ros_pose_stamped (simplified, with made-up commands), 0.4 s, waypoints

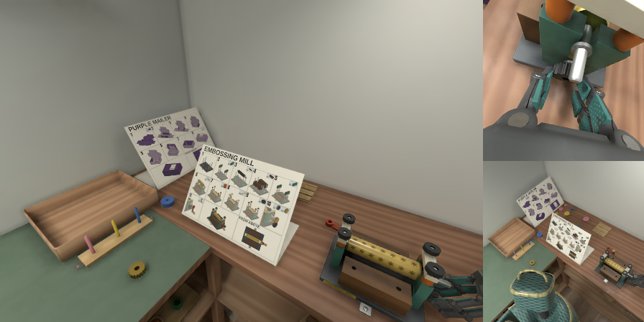R 664 -215 43, 8 57 -82, 100 -1 9, 43. Base. Camera 127 49 603, 74 48 -47, 55 -84 0
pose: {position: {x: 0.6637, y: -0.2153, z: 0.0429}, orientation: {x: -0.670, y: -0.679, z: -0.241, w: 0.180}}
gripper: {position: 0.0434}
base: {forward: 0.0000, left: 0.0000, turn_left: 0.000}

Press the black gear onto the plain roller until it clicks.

pose: {position: {x: 0.6642, y: -0.2043, z: 0.0431}, orientation: {x: -0.670, y: -0.679, z: -0.241, w: 0.181}}
gripper: {position: 0.0336}
